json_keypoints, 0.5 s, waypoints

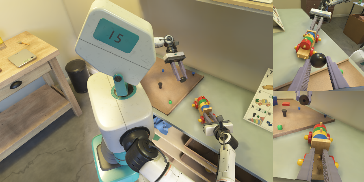R 492 -11 54, 23 88 -42, 97 -26 0, 20. L 466 243 132, -5 -85 -52, -96 -9 25, 40. Base. Camera -5 -581 987, 15 69 -70, 94 -32 -12
{"right": {"points": [464.0, -116.4, 105.1, 472.3, -6.1, 54.3, 511.1, -16.4, 54.2]}, "left": {"points": [471.7, 345.9, 194.2, 436.8, 240.6, 139.7, 494.5, 246.2, 124.6]}, "base": [0.0, 0.0, 0.000]}

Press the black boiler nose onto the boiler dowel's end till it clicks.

{"right": {"points": [464.1, -116.6, 105.0, 472.4, -6.4, 54.3, 511.1, -16.6, 54.1]}, "left": {"points": [550.6, 252.1, 101.4, 503.5, 146.8, 60.0, 552.4, 136.7, 60.1]}, "base": [0.0, -0.1, 0.000]}
